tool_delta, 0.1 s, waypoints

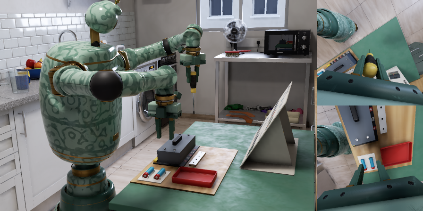R 11 422 1264, -1 100 0, 93 1 -37, 36. L 148 296 1685, -2 100 4, 92 0 39, 29. Base. Camera 568, -1 24 97, 100 3 0

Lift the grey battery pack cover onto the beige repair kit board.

R651487527499501501500 L522515499500502500490 B500500500
